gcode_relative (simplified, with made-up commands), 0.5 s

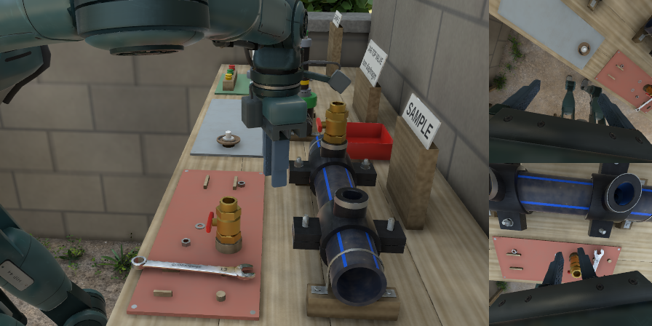R 461 -215 117, 2 0 -100, -4 -100 0, 28. L 415 205 263, 0 0 -100, 0 -100 0, 110. Base. Camera 236 -776 413, 27 86 -42, 95 -30 1

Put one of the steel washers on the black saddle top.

T1 G91 G1 X-38.3 Y49.7 Z-73.9 A-0.3 B0.1 C13.4 S25.2
